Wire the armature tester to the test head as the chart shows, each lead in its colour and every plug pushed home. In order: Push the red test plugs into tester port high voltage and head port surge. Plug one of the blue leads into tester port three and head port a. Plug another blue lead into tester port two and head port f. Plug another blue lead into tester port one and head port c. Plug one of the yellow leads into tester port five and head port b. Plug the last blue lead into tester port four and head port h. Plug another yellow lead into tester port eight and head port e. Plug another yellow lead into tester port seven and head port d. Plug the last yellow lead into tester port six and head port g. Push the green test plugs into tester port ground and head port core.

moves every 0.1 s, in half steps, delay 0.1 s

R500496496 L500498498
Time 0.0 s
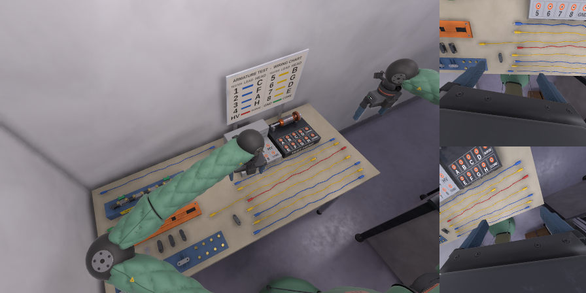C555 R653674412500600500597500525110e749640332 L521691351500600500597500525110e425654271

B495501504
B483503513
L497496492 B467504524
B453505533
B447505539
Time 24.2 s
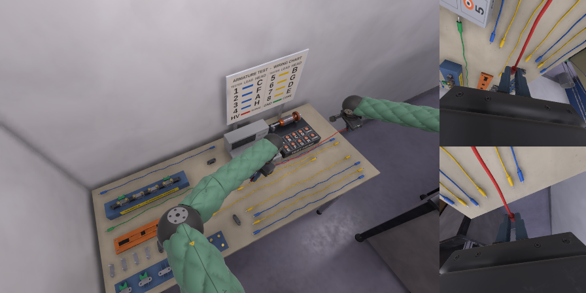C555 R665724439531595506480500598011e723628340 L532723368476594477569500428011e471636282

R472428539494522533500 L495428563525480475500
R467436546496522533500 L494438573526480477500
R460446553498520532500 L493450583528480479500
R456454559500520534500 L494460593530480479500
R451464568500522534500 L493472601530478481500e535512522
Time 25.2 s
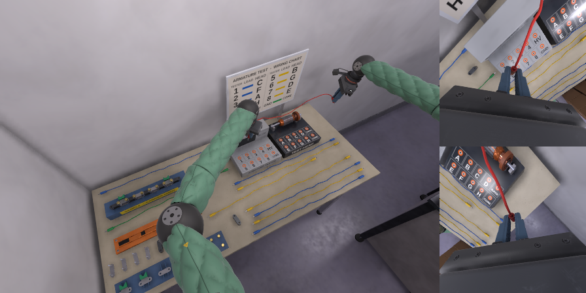C555 R642705473472596504518501598011e699631350 L529705418513596525590499457011e475636285

R446518518510522531500 L536520568535480488500e561540523
R447530496510522533500 L554536548535478490500
R450548467512522533500 L575550526535480490500
R450556449512522533500 L586558512533480490500
R453562437514522533500e535574456 L589564504533482492500
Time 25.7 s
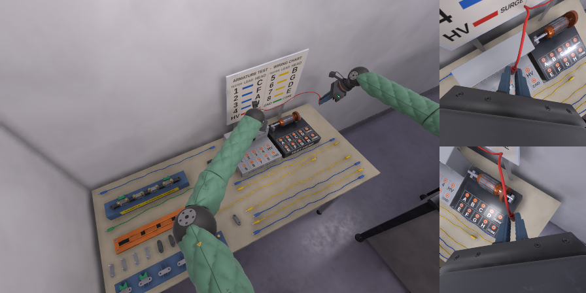C555 R629715472449584520537500593011e705643343 L543715430515583554597499474011e483648284

R452568433514520531500 L589568500532482494500
R463578440513516525500 L572578494526486495500
R477582454508510515500 L551584488518490496500e570566498
R488578469505506508500 L529580487
R498566480 L513568487
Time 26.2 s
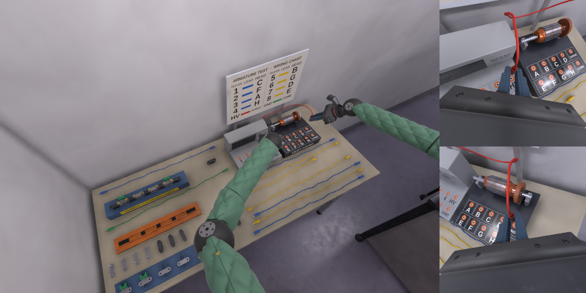C555 R621735459438571533548501588011e712658332 L560735429511571570599499485011e495665281

R503542490 L503542490
R499516494 L501520494
R500502496 L500504496
hold
hold
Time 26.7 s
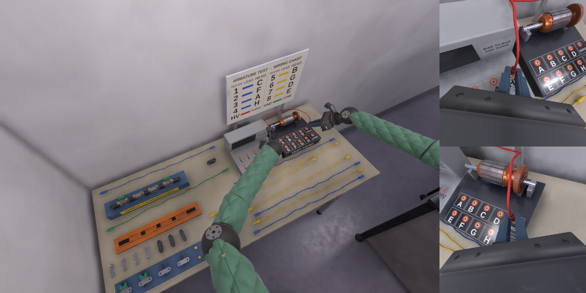C555 R621742458438571534548500588011e711662331 L560742428511571570599499485011e498668280

hold
hold
R498498500 L500502498
R496502500 L500506500
R496506500 L502510500
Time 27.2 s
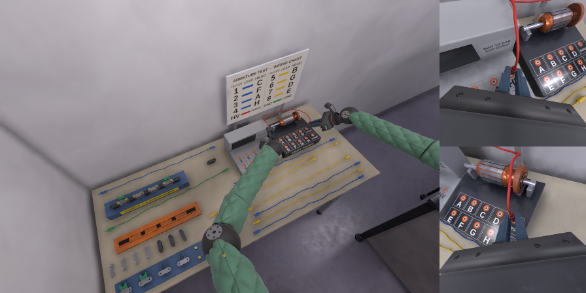C555 R621743459438571534548500588011e710662331 L560743429511571570599499485011e498668280

R498508498 L500514498
R500512496 L500518496
R500516496e457514511 L499518494
R500524496500500500500 L500524496
R498526496 L500530496
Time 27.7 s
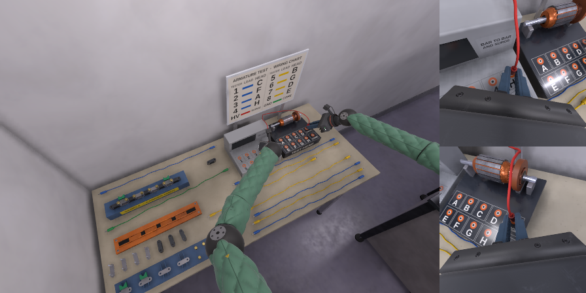C555 R621746459437570534548500588011e707664331 L560747429511570570599499485011e501670280

R498528496 L500530496
R498530496 L500532496
L500526496
R498520496 L498524496
R498508496 L498510496e514490515
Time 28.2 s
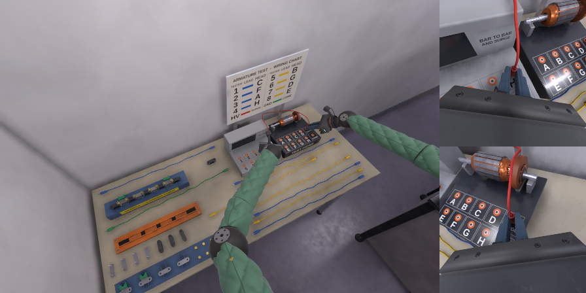C555 R621748459437569535548500588011e704666331 L560748429512569572599499485011e504671280

R498494496 L498496496e506484513
R498492496 L498494496e508486513
L500492496
hold
hold
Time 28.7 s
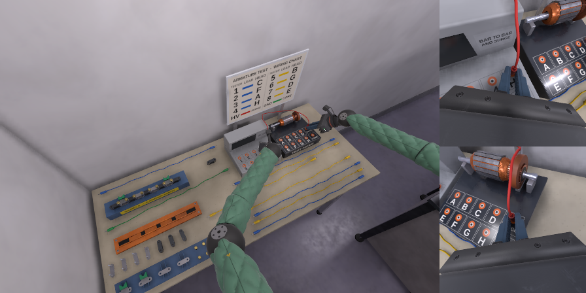C555 R621748459438571533548501588011e707664331 L560748429511571570599499485011e501670281

R500492496502500500511 L500492496500500500511
hold
R500492496500500500500
hold
L499498494
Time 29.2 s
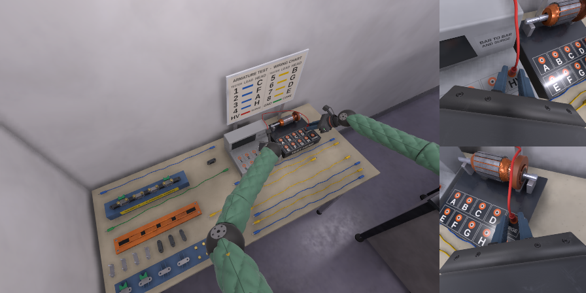C555 R621747459438571534548501588022e707664331 L560747429511571570599499485022e501669281

hold
hold
hold
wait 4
R500492498
hold
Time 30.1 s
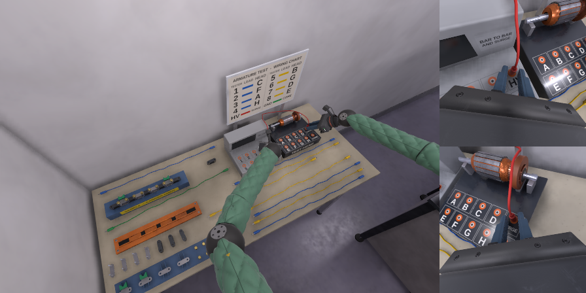C555 R621747459438571534548501588022e707664331 L560748429511571570599499485022e501669281

hold
hold
R507482491 L498484486
R517468486 L497470474
R532450480500496496500 L493450458496504500500
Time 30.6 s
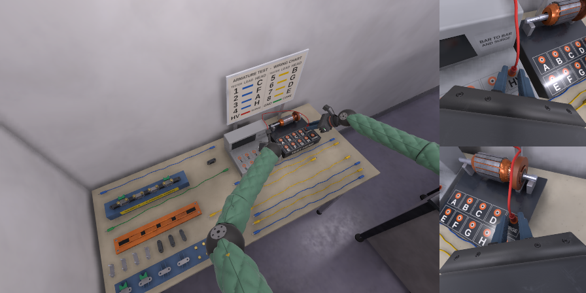C555 R622745458438571534548501588022e711663330 L560746428511571570599499485022e498669279

R538442476495492491500 L494440450492508501500
R536444480492486483500 L492440451482516504500
R526458483489480477500e482460534 L495452454474522505500
R523466487489476473500 L492456463471526507500
R523470489489476471500 L492464465471526509500e494440535
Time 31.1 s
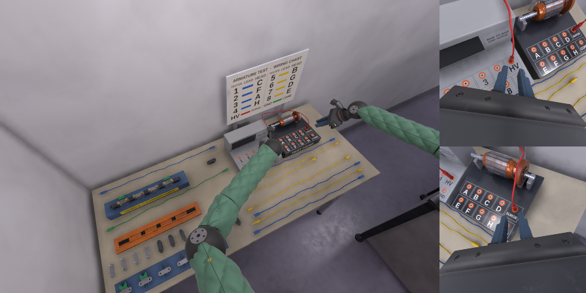C555 R630734454444580522538500593022e718651334 L558733417516580558596500473022e484659279

R521470488490476469500 L490466465471526509500
R521470486493476471500 L488472463471524511500
R520470484495476470500 L486478461471526513500
R523476485495476470500 L482484462471526513500
R521480488497476470500 L478492464472526515500
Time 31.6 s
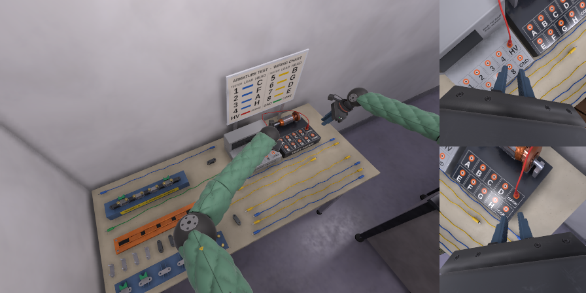C555 R636728451464593506517500599022e715642339 L555727408517593532588500452022e481647284

R519486488497476470500 L474498467474524517500
R517492486498476468500 L474504467476524517500
R515496488501476470500 L470508467476524517500
R515498488501476470500 L468512467478524519500
R517502486503478470500 L468514467478526521500
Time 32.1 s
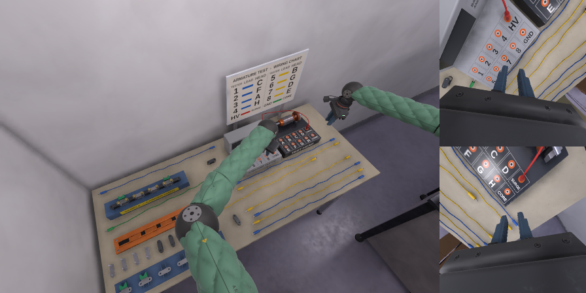C555 R641726449490599500495500600022e711637343 L548728400507599507575499434022e484642288

R517508486505478469500 L466516468478526523500e543486527
R517512488505476471500 L466514468481524524500
R515518488507476471500e456502517 L466516468483524524500
R513520487509476471500 L468518467481524524500
R511520487509476471500 L466516470483524524500
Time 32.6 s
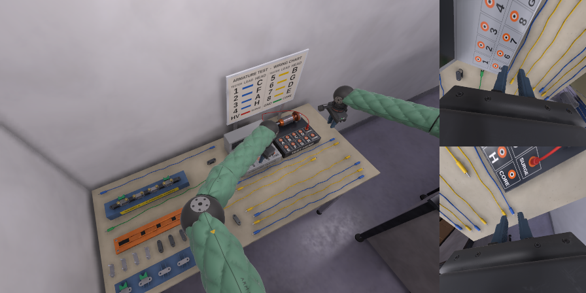C555 R645731446516599504474500597022e708635345 L540734392487599491558500419022e488638292

R513522487509476471500 L464516468485526526500
R513522487511478473500 L466516468487526528500
R513524487513476472500 L468518467487526528500
R513524487515476472500 L468518469487524528500
R513524488515476474500 L466520470489524529500
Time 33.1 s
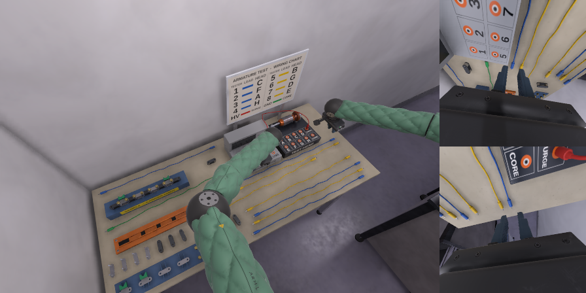C555 R648737443537591519455500589022e707636345 L531739385461591484538500408022e492637294

R515532488517476474500 L464528468491524529500e538510514
R517544490517478476500 L464538468493524527500e535516510
R517556492512482483500 L469548471494518521500e537530506
R518556500507490489500 L475554479497510512500e538542502
R514544502 L482546486499504506500
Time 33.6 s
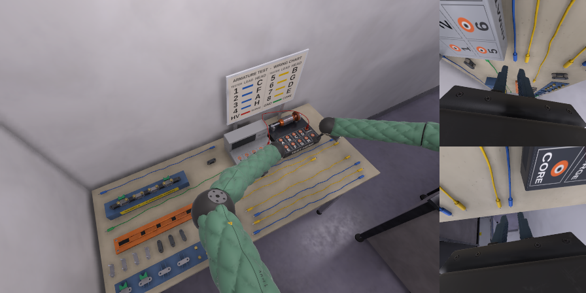C555 R653749442549579538439500579022e705641344 L523749378440579488521500402022e495640294

R506528499 L489530491
R502510498 L495512494
R502498498502500500500
R500492498
R500494496
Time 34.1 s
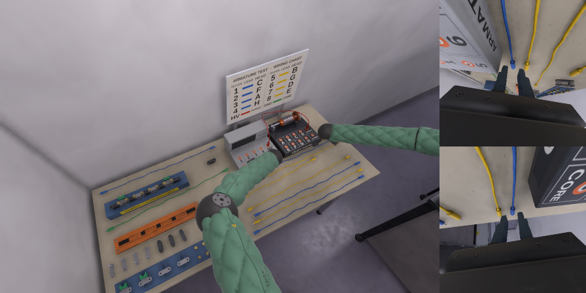C555 R654755442550578539438500579022e703643344 L521755377438578488520500402022e496643294

hold
hold
R500498498 L498498500
R500498498
hold
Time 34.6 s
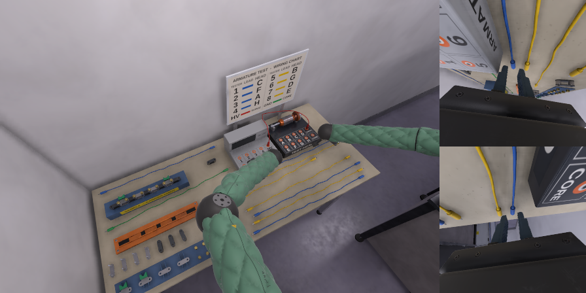C555 R654755442550578539438500579022e703643344 L521755378438578488520500402022e496643294

hold
R504504504 L491504493500498500500
R513514509 L483514490500496500500
R517522510 L477524489500494500500
R515522510 L477524489500494500500
R511518509498500500500e458520505 L479518490
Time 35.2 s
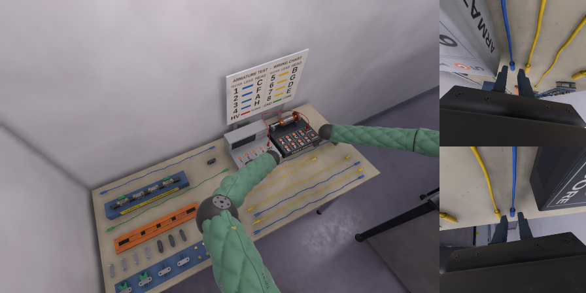C555 R657759445550578539438500579022e701646344 L518759376439578486523500403022e496646292

R509512505 L485512494500498500500
R504504502 L493508495
R504504498 L497504494
L498500496
hold
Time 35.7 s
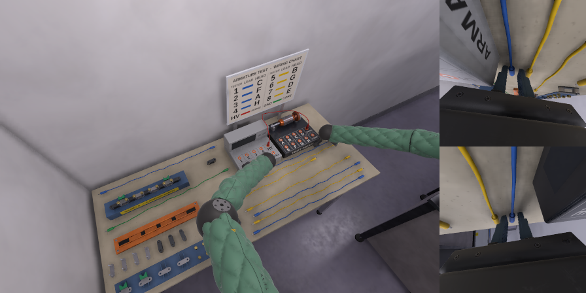C555 R658762446550578538438501579022e699646344 L515762376439578485524500403022e496647292

hold
R500498498502500500478
hold
R500498498500500500500
hold
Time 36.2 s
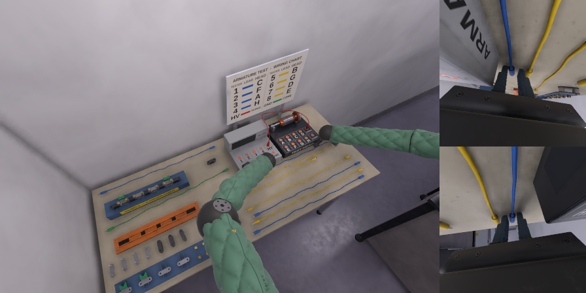C555 R659762446550578539439500579011e699647344 L515762376439578485524500403022e496648292

R500498498
L498498498500500500478
hold
hold
hold
